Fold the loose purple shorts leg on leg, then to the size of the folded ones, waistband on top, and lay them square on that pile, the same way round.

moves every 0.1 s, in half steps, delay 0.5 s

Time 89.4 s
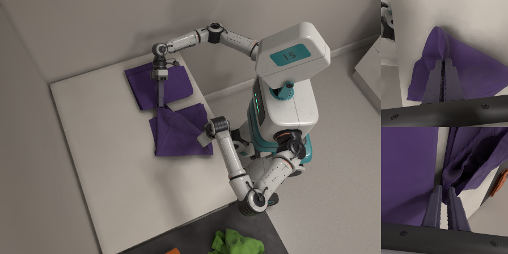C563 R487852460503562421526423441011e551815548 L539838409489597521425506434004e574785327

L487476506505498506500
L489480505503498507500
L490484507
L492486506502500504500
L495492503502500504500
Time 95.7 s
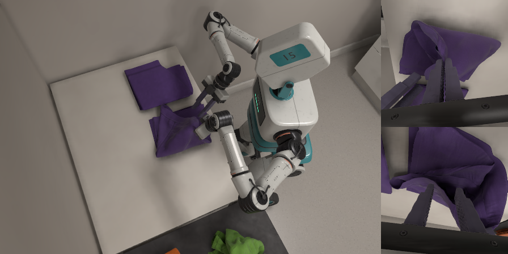C563 R530836444450580467555500416041e547789539 L530825414474593528426500432004e574782328

R506512475497496504500 L488504488
R506514475497496504500 L488504488
R502514477497496504500 L489504490
R499516479497496504500 L489504492
R493518481497498504500 L492502493
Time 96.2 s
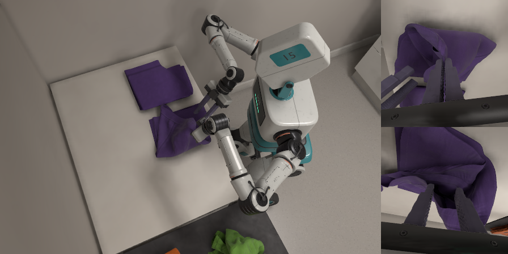C563 R532838437449578464557500418041e544790532 L526827411474593528426500432004e575784327

R490520483497498504500 L493502495
R484524481
R477526480
R474526479
R474526479
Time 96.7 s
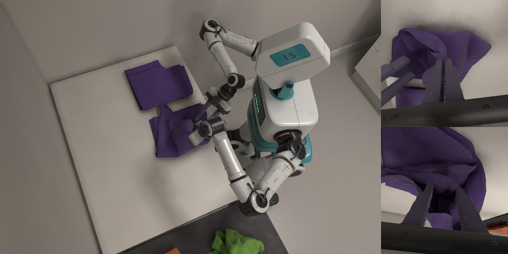C563 R533842431447576461560500420044e542792528 L523828408475593528426500432004e575785326

R478524482
R481522484
R485520487
R486518489
R489518492
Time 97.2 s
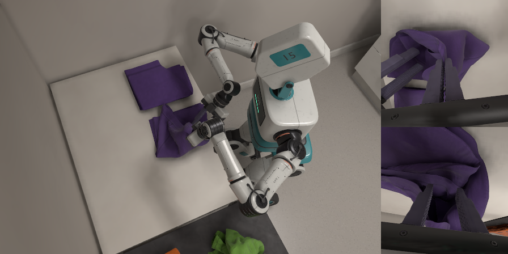C563 R527849425447574460560500420044e540798524 L522828408474593528427500432004e575785326

R492516493
R492512493
R495508494
R496506497
hold
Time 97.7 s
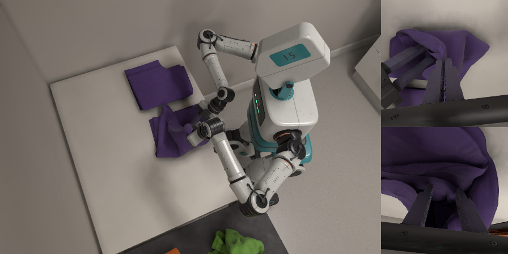C563 R523855422447574460560500420044e539802521 L522828408474593528426500432004e575785326

hold
R500500500
hold
R499498498
R494492496
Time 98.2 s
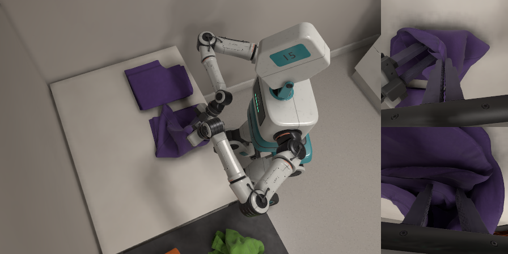C563 R521857420447574460560500420044e539803520 L522828408474593528426500432004e575785326

R490492494
R489498490
R491506491
R496512495
R499512498
hold
R500504500
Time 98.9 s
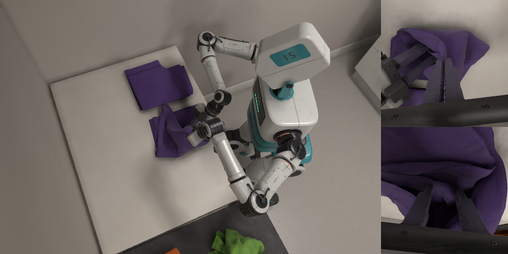C563 R519856419447574460560500420044e539802519 L522828408474593528426500432004e575785326

R500504500500500500494
hold
hold
hold
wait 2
R500504500501500497495
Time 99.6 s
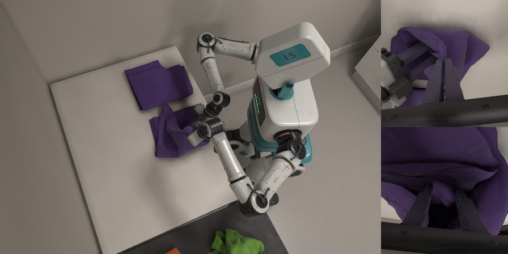C563 R519858418446574459560500420044e539803519 L522828408474593528426500432004e575785326

hold
R500504500500500500500
R500504500500500500494
hold
R503504501499500498495
hold
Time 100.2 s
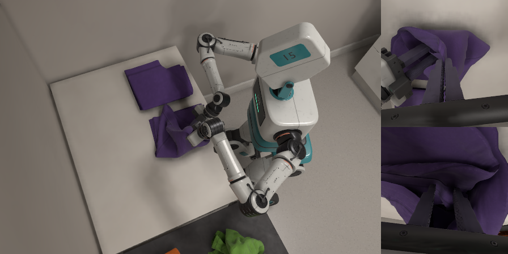C563 R519858418446574460560500420033e539803519 L522828408474593528426500432004e575785326

hold
R500504500502500499494
hold
hold
R501504502500500500495
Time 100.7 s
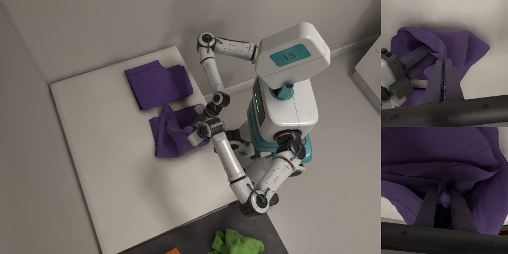C563 R519858418446574459560500420023e539803519 L522828408474593528426500432004e575785326

hold
hold
R503504501501500497495
hold
R500504500
